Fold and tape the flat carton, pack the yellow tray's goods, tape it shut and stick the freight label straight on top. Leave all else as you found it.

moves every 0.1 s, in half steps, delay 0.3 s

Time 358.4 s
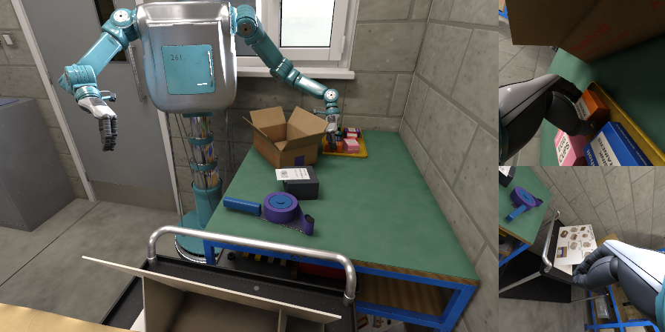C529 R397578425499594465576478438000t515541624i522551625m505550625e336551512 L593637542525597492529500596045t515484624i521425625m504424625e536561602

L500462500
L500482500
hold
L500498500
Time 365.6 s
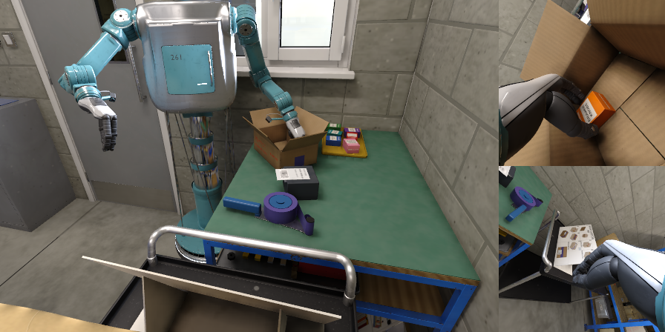C529 R397578425499594465576478438000t515541624i522551625m505550625e336550512 L550632523524597510462500592059t515491624i521417625m504416625e509570609

L500458500
L500478500
L500492500
hold
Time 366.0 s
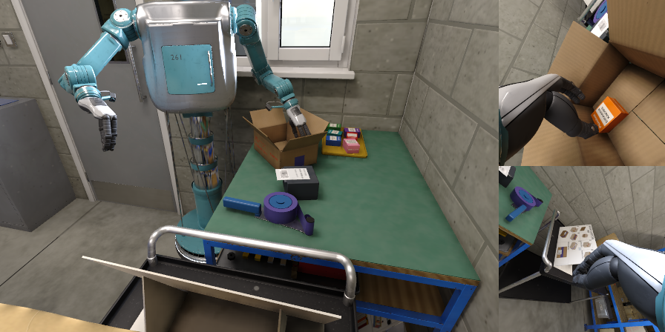C529 R397578425499594465576478438000t515541624i522551625m505550625e336550512 L550619523523597510462500593059t515490624i521417625m504416625e513568611

hold
Le486508495
Le458522487
L500500500e436530477
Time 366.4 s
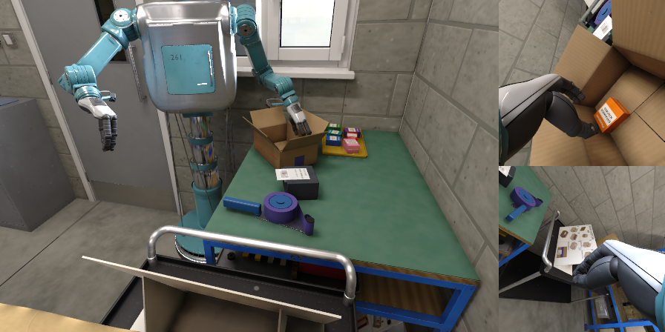C529 R397578425499594465576478438000t515541624i522551625m505550625e336550512 L550617523523597510462500592059t515490624i521417625m504416625e513567611

Le429532469
Le429530462
Le429528458
Le445520464
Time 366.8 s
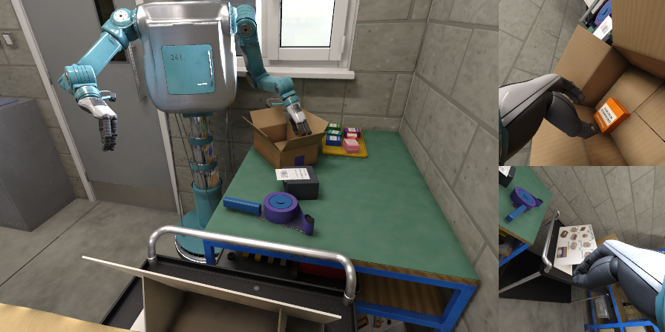C529 R397578425499594465576478438000t515541624i522551625m505550625e336551512 L550617523523597510462500593059t515490624i521417625m504416625e506571609

hold
hold
hold
hold
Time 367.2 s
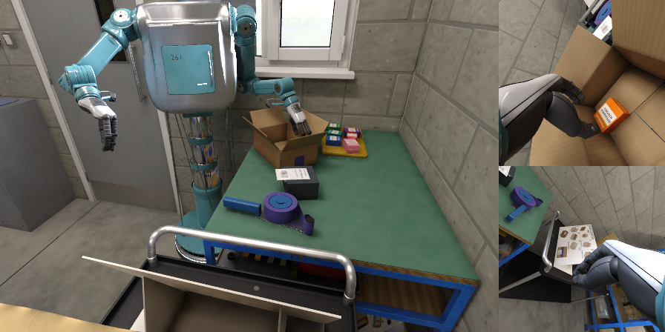C529 R397578425499594466576478438000t515541624i522551625m505550625e336551512 L550617523523597510462500593059t515490624i521417625m504416625e492576601

L500498500
L507488505e518494513
L516474512499498502500e545486527
L531450519498498506500e583470546
L540432526498498510500e606454555
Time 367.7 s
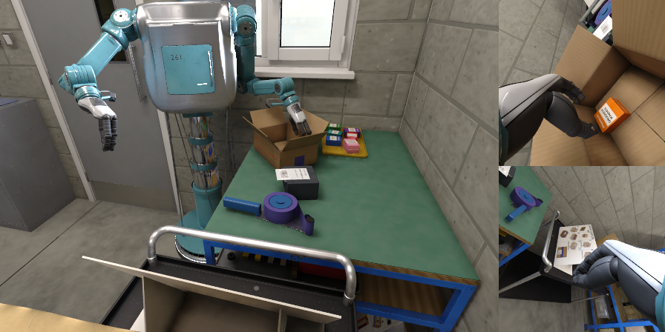C529 R397578425499594465576478438000t515541624i522551625m505550625e336551512 L550616523523597510462500592059t515490624i521417625m504416625e492577601

L549422532498496510500e597450546
L551420536496496512500e573458532
L555422544498494510500
L566432556496490509500
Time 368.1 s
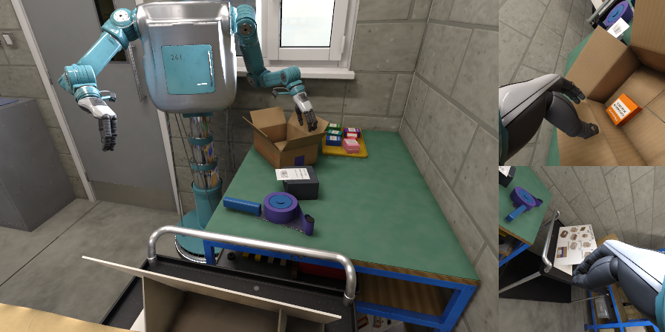C529 R397578425499594465576478438000t515541624i522551625m505550625e336550512 L557605528519598509461499592059t515490624i521417625m504416625e507571609

L568448560495484507500
L503498502500498500500
hold
hold
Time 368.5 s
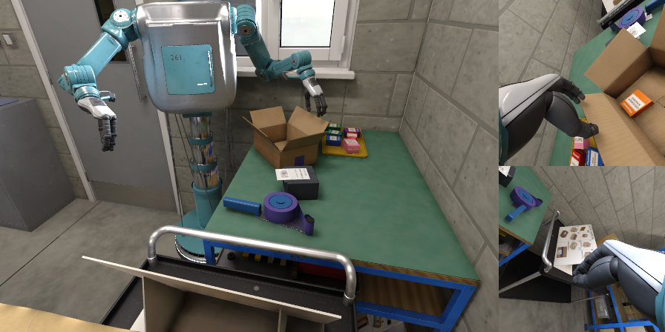C529 R397578425500594466576478438000t515541624i522551625m505550625e336551512 L565593534513599508458498591059t515490624i521417625m504416625e518564614

R503498502
hold
B502499500
B512496502
B526491504
B534488506
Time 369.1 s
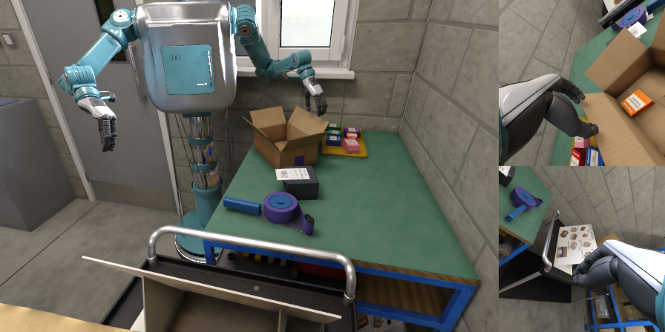C529 R397578425500594466576478438000t515541624i522551625m505550625e336551512 L565593534513599508457498590059t515490624i521417625m504416625e518564614

B533488505
B521493503
hold
hold
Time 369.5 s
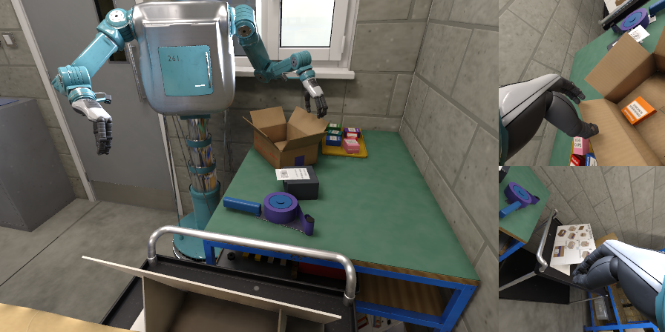C529 R396578415500594465576478439000t515541624i522551625m505550625e334551502 L563593526513599508456499590059t515490624i521417625m504416625e515564606

hold
hold
hold
hold
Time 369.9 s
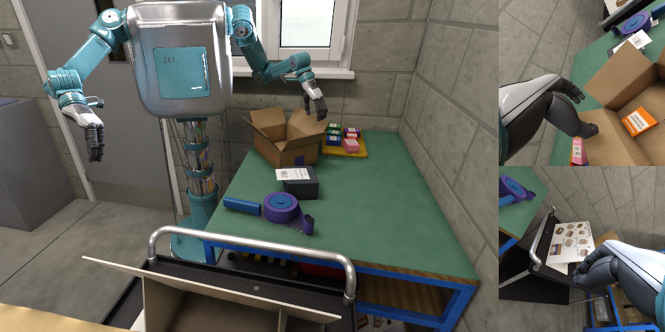C529 R396578410500594465577478440000t515541624i522551625m505550625e333551495 L562593521513599508456499590059t515490624i521417625m504416625e514564600

hold
hold
hold
L509498501499496502500t500502500i500498500m500498500
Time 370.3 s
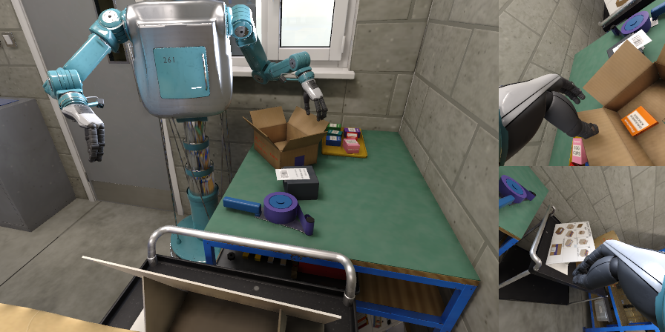C529 R395578410500594466577478440000t515541624i522551625m505550625e333551496 L562593521513599508456498590059t515490624i521417625m504416625e514564601

L520494507498490503500
L535490510494480505500i500498500
L548488513491474509500
L557492517491468509500
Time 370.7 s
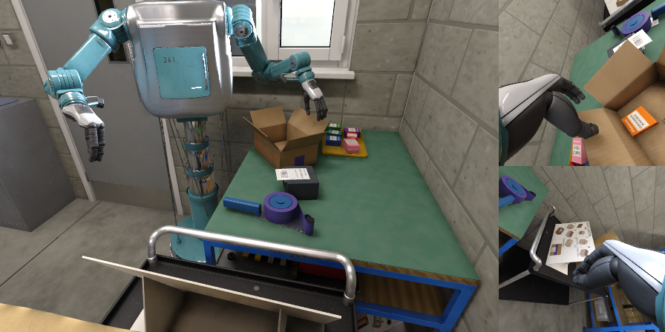C529 R395578410500594466577478440000t515541624i522551625m505550625e333551496 L562593521512599508455499589059t515490624i521416625m504416625e514564601

L560496519490466507500
L560506519490466507500
L560514519490466507500
L559522521490466507500
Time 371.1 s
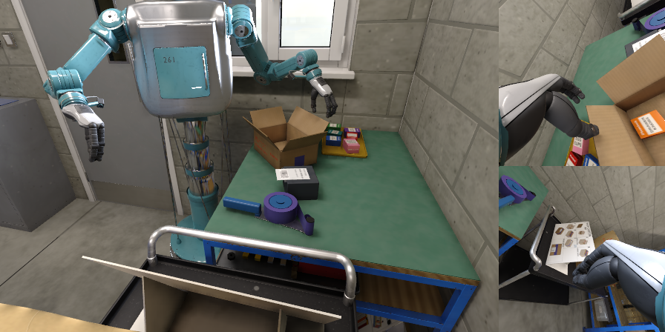C529 R395578410500594465577478440000t515541624i522551625m505550625e333551496 L571591524506600504440500580062t515492624i521414625m504414625e516565598

L560526524488466506500
L558532525488466506500
L558536525489466505500
L557542527489466505500
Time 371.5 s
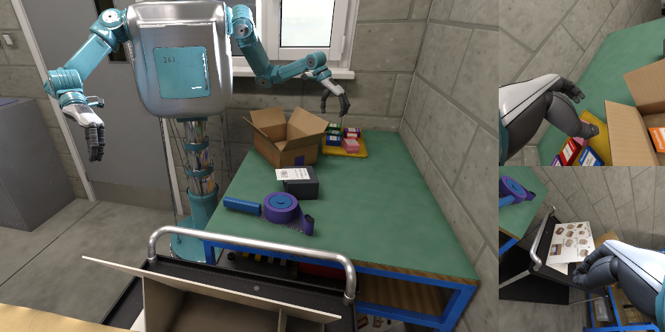C529 R395578410500594465577478440000t515541624i522551625m505550625e333551496 L584593528499600497422502562062t515492624i521414625m504414625e517567594

L559546528489466505500
L558556530489466505500
L558566530489464505500
L555574530490464503500
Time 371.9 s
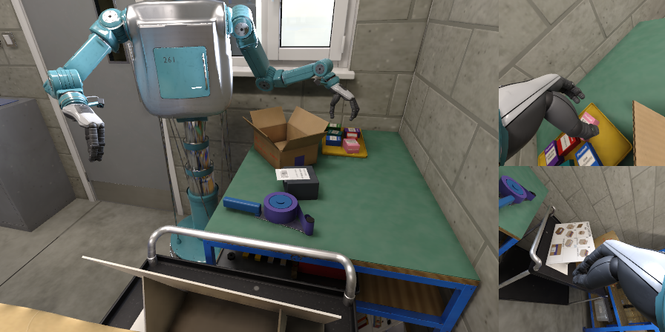C529 R395578410500594465577478440000t515541624i522551625m505550625e333551496 L596601533497599488409502541063t515492624i521414625m504414625e517570588

L550574526490468503500
L537558520492476501500
L525540513496484499500
L511520508
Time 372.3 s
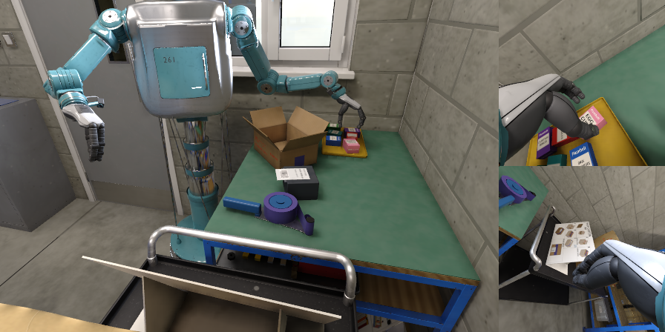C529 R395578410500594465577478440000t515541624i522551625m505550625e333551496 L608614539497598479401500516063t515492624i521414625m504414625e519573581

L503506502
hold
hold
L500510503
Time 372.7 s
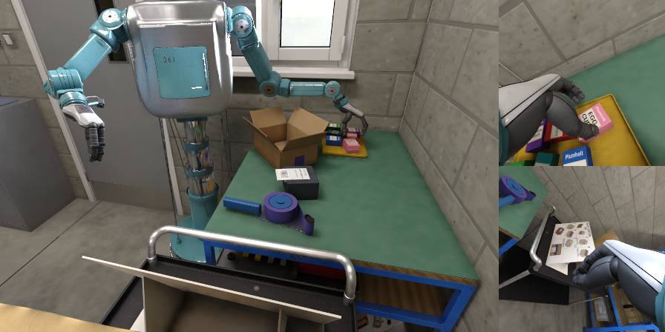C529 R395578410500594465577478440000t515541624i522551625m505550625e333551496 L614624542499597474400500504063t515492624i521414625m504414625e521573577

L500524507
L500536507
L500544507500498500500
L499542504
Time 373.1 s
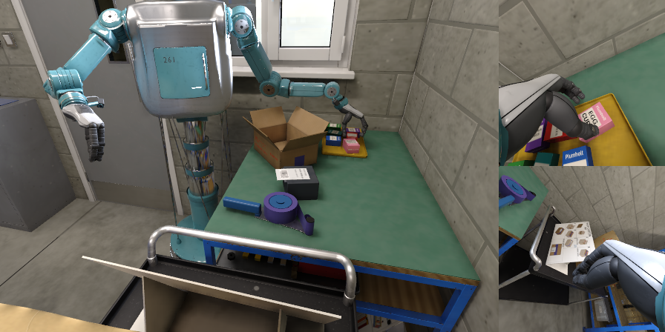C529 R395578410500594465577478440000t515541624i522551625m505550625e333551496 L614625543499597475400500504063t515492624i521414625m504414625e521573577

L499538502
L500528500
L500520500
L500510500
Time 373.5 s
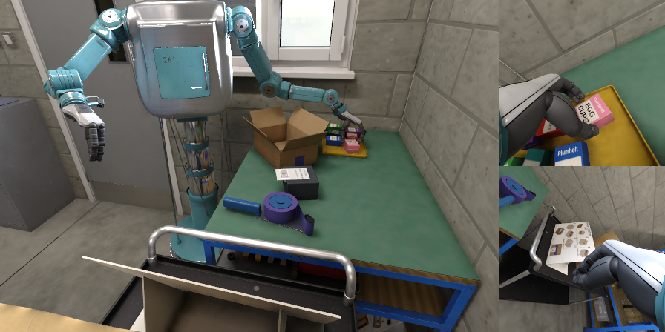C529 R395578410500594465577478440000t515541624i522551625m505550625e333551496 L614634544499597475400500503063t515492624i521414625m504414625e521574575

hold
hold
Lt500497500i500503500m500503500
Lt500495500i500505500m500505500
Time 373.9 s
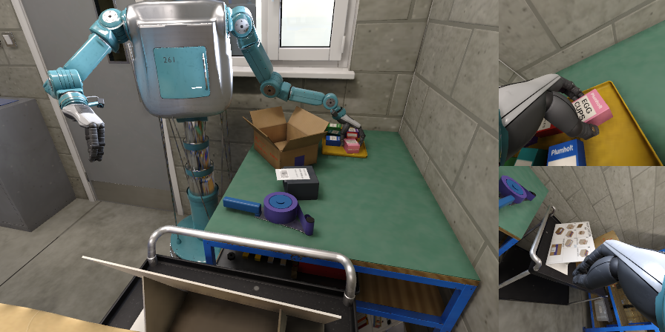C529 R395578410500594465577478440000t515541624i522551625m505550625e333551496 L614637544499597475400500503063t515492624i521414625m504414625e522574574

Li500505500m500505500
Lt500496500i500505500m500505500
Lt500496500i500505500m500505500
Lt500501500i500505500m500505500
Lt500497500i500502500m500501500
Lt501489499i500504499m500501499
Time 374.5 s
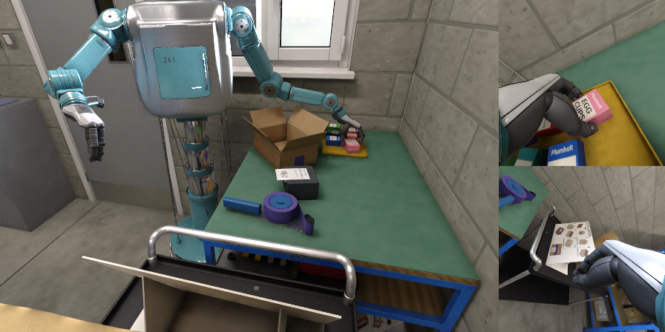C529 R395578410500594465577478440000t515541624i522551625m505550625e333551496 L614637544499597475400500503053t515488624i521420625m504420626e522574574

Lt501482498i500507499m500503499
Li500508499
Lt501483498i500511499m500507499
hold
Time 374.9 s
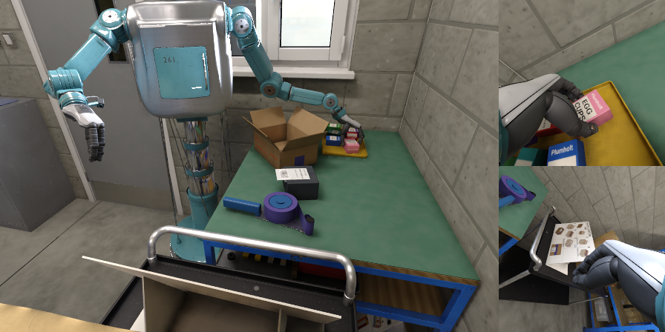C529 R395578410500594465577478440000t515541624i522551625m505550625e333551496 L614637544499597475400500503051t515487624i521422625m504421626e522574574

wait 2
L500498500
L500484500
L500466500
L496438499499504502500
L490412500499508502500
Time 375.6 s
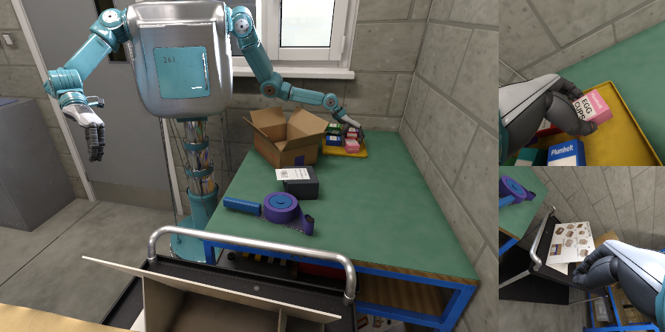C529 R395578410500594465577478440000t515541624i522551625m505550625e333551496 L614637544499597475400500503049t515485625i521422625m504422626e522574574

L479400502498514503500
L466400502496520505500
L454400501495526506500
L448402500495528506500
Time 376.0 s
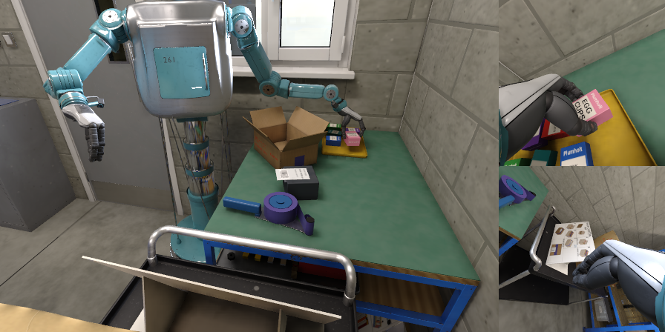C529 R395578410500594465577478440000t515541624i522551625m505550625e333551496 L613625544498597474400499505049t515485625i521422625m504422626e520573578

L440408494497528508500
L433416486498530506500
L426430476498530503500
L418446467498528503500
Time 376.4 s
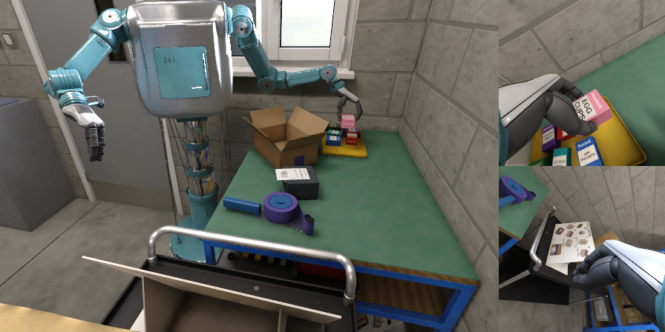C529 R395578410500594465577478440000t515541624i522551625m505550625e333551496 L604604544491596473402497522049t515485625i521422625m504422626e519569589

L410462457499528502500e473506510
L408478450498528499500
L407490445498530496500
L408500443496534495500
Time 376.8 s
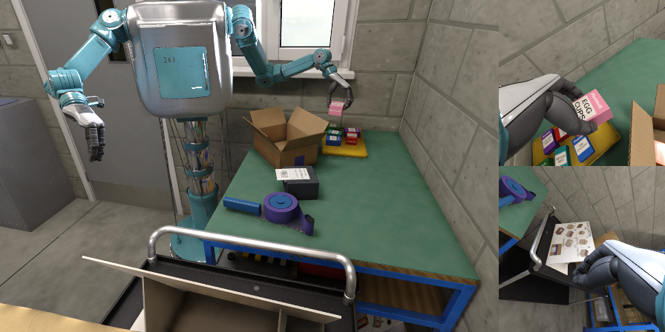C529 R395578410500594465577478440000t515541624i522551625m505550625e333551496 L588589539483595475409495541049t515485625i521422625m504422626e516566596

L413508446495536494500
L417516452493536492500
L416526459495536494500
L414538465498536496500e464496516
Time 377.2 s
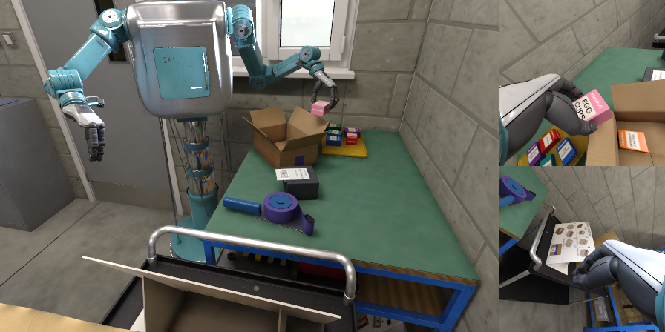C529 R395578410500594465577478440000t515541624i522551625m505550625e333551496 L569586529481596478420498560049t515485625i521422625m504422626e508569597

L416550473500534497500e481474540
L418558480501532498500e500458554
L422564488504528501500e516452553
L427562491505524504500e516464536
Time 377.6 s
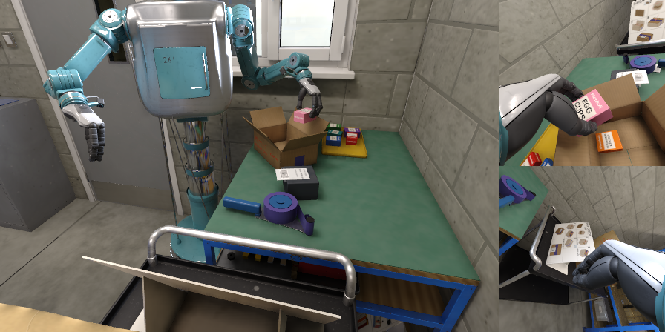C529 R395578410500594465577478440000t515541624i522551625m505550625e333551496 L551592520481596481438503579049t515485625i521422625m504422626e500570598

L445550497503518502500e507480518
L464532499502512501500e507488510
L483516500e510492507
hold
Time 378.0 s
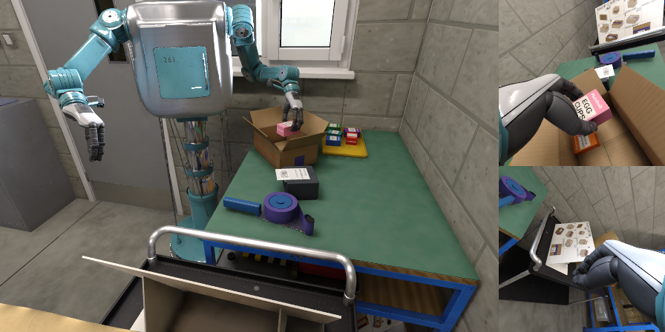C529 R395578410500594465577478440000t515541624i522551625m505550625e333551496 L534604517477597488456501590049t515485625i521422625m504422626e501561608

hold
hold
hold
hold
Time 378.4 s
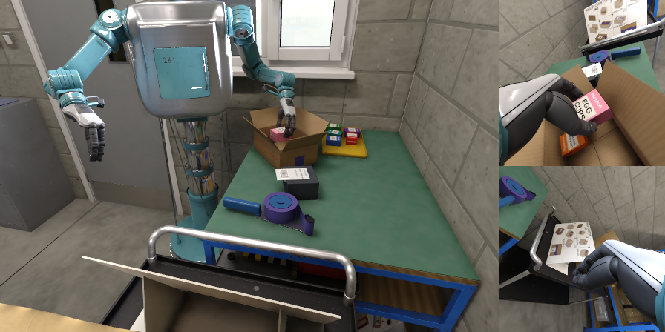C529 R395578410500594465577478440000t515541624i522551625m505550625e333551496 L529609517477597489461500592049t515485625i521422625m504422626e502560609

hold
L502500501
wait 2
L499500502
hold
L500508500
L502522497e505500496
L502542497e517496497
L504564498e516500495
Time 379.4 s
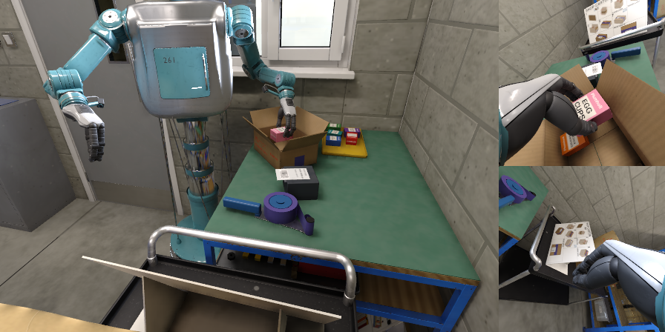C529 R395578410500594465577478440000t515541624i522551625m505550625e333551496 L529609517476597489461500592049t515485625i521422625m504422626e502560610

L503578500
L500580500
L500570500
L500554500
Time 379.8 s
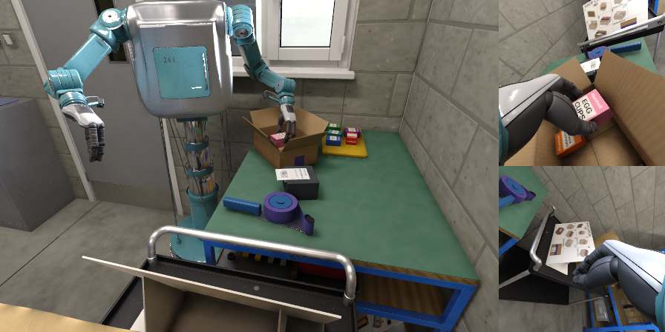C529 R395578410500594465577478440000t515541624i522551625m505550625e333551496 L530618516476597490461500592049t515485625i521422625m504422626e504560609

L500536500
L500524500
L500514500
hold
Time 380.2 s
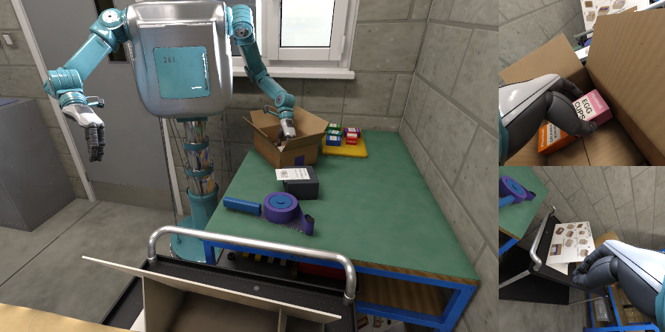C529 R395578410500594466577478440000t515541624i522551625m505550625e333551496 L530632516476597489461500592049t515485625i521422625m504422626e504563605

hold
hold
Lt501492499i499505499m500503499
Lt501500500i500501500m500501500
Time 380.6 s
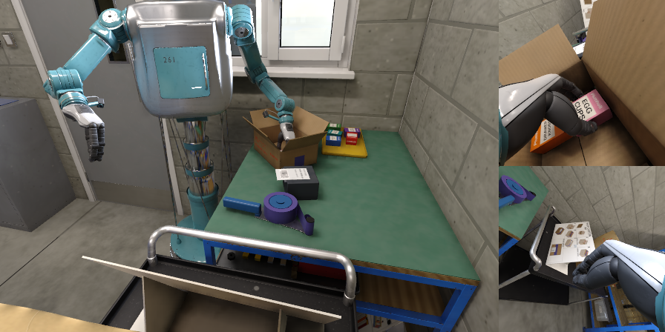C529 R395578410500594465577478440000t515541624i522551625m505550625e333551496 L530636516476597489461500592049t515485625i521422625m504422626e504564604

Lt500501500i500499500m500499500
Lt500501500i500498500m500498500
Lt500501500i500498500m500497500
Lt500502500i500497500m500497500
Lt500506500i500494500m500494500
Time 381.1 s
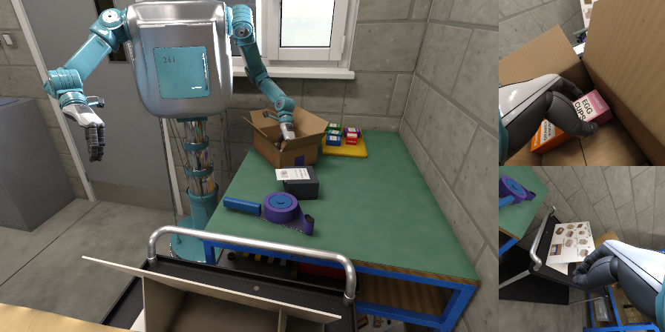C529 R395578410500594465577478440000t515541624i522551625m505550625e333551496 L530636516476597489461500592052t515488625i521421625m504421626e504564604

Lt500504500i500495500
Lm500497500
hold
hold
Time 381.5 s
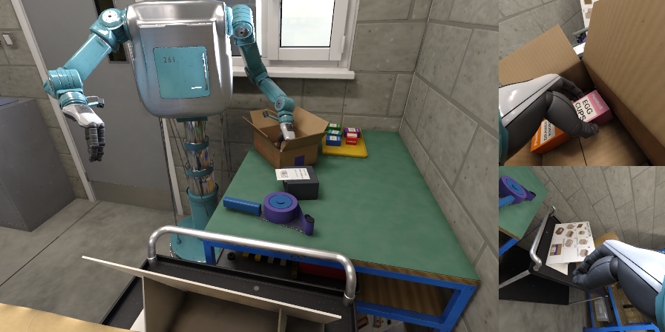C529 R395578410500594465577478440000t515541624i522551625m505550625e333551496 L530636516476597489461500592061t515491625i521416625m504416626e504564605

hold
L500492500
L500476500
L502452501
L504424501502498501500
L519412501504494501500
L542418501504490501500
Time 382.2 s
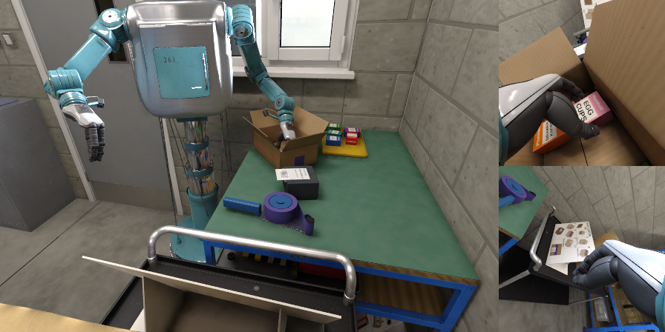C529 R395578410500594465577478440000t515541624i522551625m505550625e333551496 L530634516476597489461500592063t515492625i521414625m504414626e504563605

L566430504506484502500
L588442505508478503500
L599450507509476501500
L603454508510476500500
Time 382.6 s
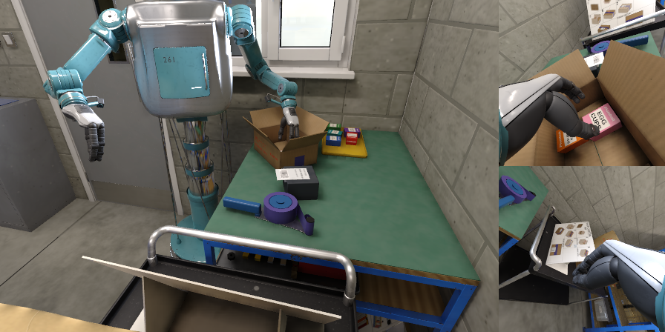C529 R395578410500594465577478440000t515541624i522551625m505550625e333551496 L534617517477597491457498590063t515492625i521414625m504414626e507559608

L601456511510476497500
L601458517509478494500
L600462523511478491500
L599468530512478487500
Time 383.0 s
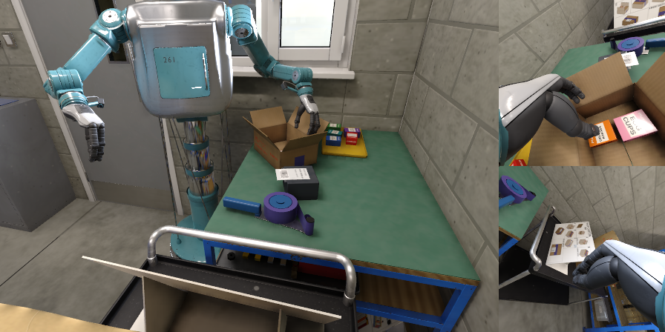C529 R395578410500594465577478440000t515541624i522551625m505550625e333551496 L554606518477597493443492582063t515492625i521414625m504414626e518557606

L595474539513478485500
L588480552512476487500
L581488566514474488500
L571498579514472491500
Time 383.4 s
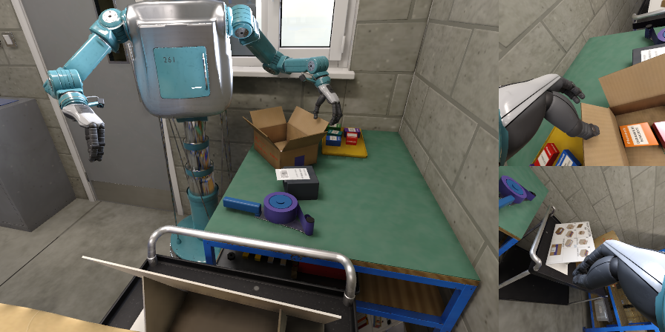C529 R395578410500594465577478440000t515541624i522551625m505550625e333551496 L576598523483599497430490570063t515492625i521414625m504414626e528553603

L562506585513470492500
L558514587512470494500
L555522587512472494500
L554534586512474494500
